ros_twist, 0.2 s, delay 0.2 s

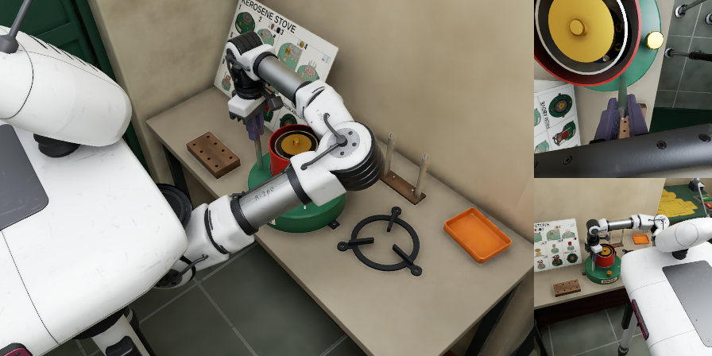R 576 232 986, 0 0 -100, -94 -34 0, 14. Base. Camera 152 -546 1773, 34 59 -73, 82 -56 -8

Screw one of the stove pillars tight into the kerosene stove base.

twist: {linear: {x: -0.005, y: 0.002, z: -0.001}, angular: {x: 0.00, y: 0.00, z: 2.02}}
gripper: {position: 0.029}
cmd_vel: {linear: {x: 0.000, y: 0.000}, angular: {z: 0.00}}
